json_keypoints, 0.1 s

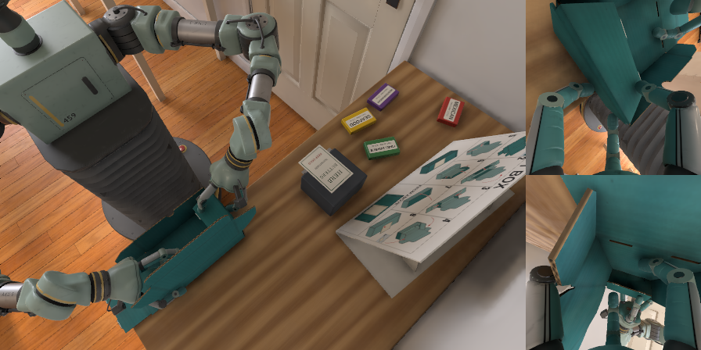R 596 -59 41, 27 74 -62, -91 41 9, 75, tips 0 -46 147, 37 28 146, -39 22 146. L 520 112 44, -7 -56 -82, 9 -83 56, 63, tips 0 44 147, 33 -21 146, -31 -19 146. Base. Camera 854 57 804, -37 23 -90, 65 76 -7
{"right": {"points": [563.5, -147.9, 115.2, 639.1, -78.8, 36.7, 552.7, -39.9, 45.2], "thumb": [0.0, -45.5, 146.7], "index": [36.6, 28.0, 146.3], "middle": [-39.1, 22.4, 146.2]}, "left": {"points": [529.2, 179.7, 143.1, 524.0, 77.7, 67.5, 516.7, 146.5, 21.1], "thumb": [0.0, 43.9, 146.8], "index": [32.9, -21.2, 146.1], "middle": [-30.6, -18.7, 145.5]}, "base": [0.0, 0.0, 0.000]}

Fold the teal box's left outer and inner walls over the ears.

{"right": {"points": [563.5, -146.3, 94.9, 650.7, -82.1, 17.9, 547.3, -34.6, 24.7], "thumb": [0.0, -44.4, 146.7], "index": [75.7, 12.0, 143.3], "middle": [-39.5, 22.5, 146.2]}, "left": {"points": [519.3, 180.0, 143.5, 525.0, 76.1, 70.2, 506.9, 143.6, 22.2], "thumb": [0.0, 44.6, 146.9], "index": [34.3, -22.3, 146.1], "middle": [-32.6, -18.7, 145.5]}}
